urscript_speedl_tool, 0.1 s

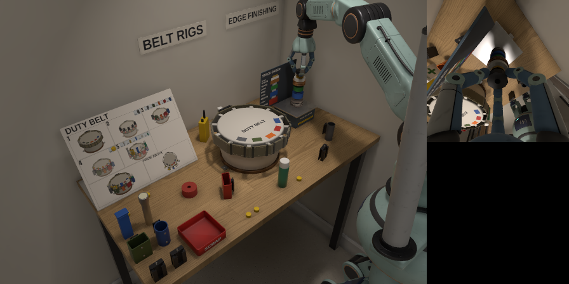R 343 592 1299, -1 100 0, 79 1 -61, 32, tips 0 -25 146, 20 12 147, -21 12 146. Camera 832, -3 59 81, 100 4 0

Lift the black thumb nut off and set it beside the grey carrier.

speedl(in_tool([0.000, 0.000, 0.000, 0.00, -0.01, -1.93]), a=5)
rq_move(223)
set_thumb([0.000, 0.000, 0.000])
set_index([-0.003, -0.002, -0.009])
set_middle([0.000, 0.000, 0.000])
